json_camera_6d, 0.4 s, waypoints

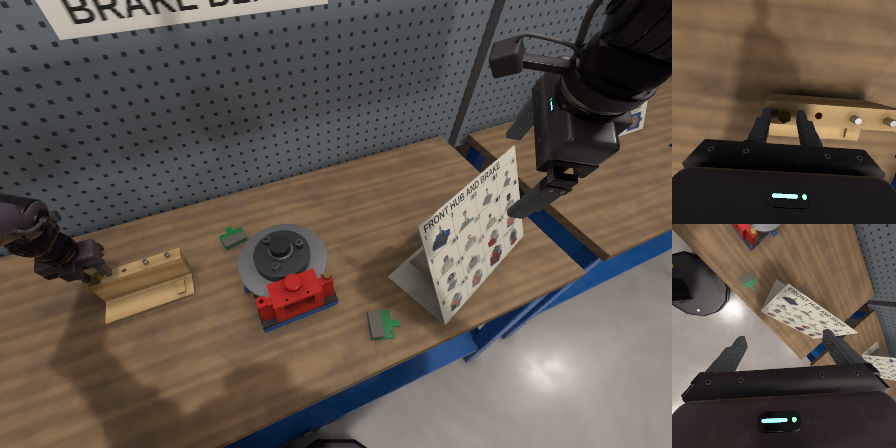R 234 -71 403, 0 38 92, 19 -91 38, 110. L -589 125 774, -7 50 87, 92 -30 25, 37. Base. Head 0 50. Camera 788, 0 -64 -77
{"right": {"position": [0.234, -0.071, 0.403], "rotation": [-0.981, -0.177, 0.074, 0.192, -0.906, 0.377], "gripper": 0.110}, "left": {"position": [-0.589, 0.125, 0.774], "rotation": [-0.381, -0.815, 0.436, 0.922, -0.298, 0.248], "gripper": 0.037}, "base": [0.000, 0.000, 0.000], "head": [-0.001, 0.879]}

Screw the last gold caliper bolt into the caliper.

{"right": {"position": [0.235, -0.071, 0.403], "rotation": [-0.981, -0.178, 0.073, 0.192, -0.906, 0.377], "gripper": 0.110}, "left": {"position": [-0.590, 0.125, 0.773], "rotation": [-0.381, -0.815, 0.436, 0.922, -0.298, 0.248], "gripper": 0.000}, "base": [0.000, 0.000, 0.000], "head": [0.000, 0.879]}
